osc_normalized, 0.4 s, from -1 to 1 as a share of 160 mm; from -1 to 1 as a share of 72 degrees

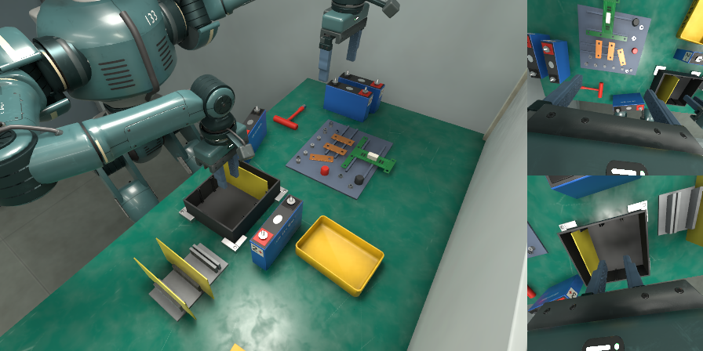R 418 -32 929, 0 0 -100, 7 -100 0, 30. L 480 290 1080, 0 -1 -100, 0 -100 1, 110. Base. Camera 791 -311 1425, -47 49 -73, 76 65 -4

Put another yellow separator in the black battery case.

[0.171, -0.617, 0.055, -0.002, 0.002, -0.004, 0.46, 0.000, 0.000, 0.000, 0.000, 0.000, 0.000, -1.00, 0.000, 0.000, 0.000]
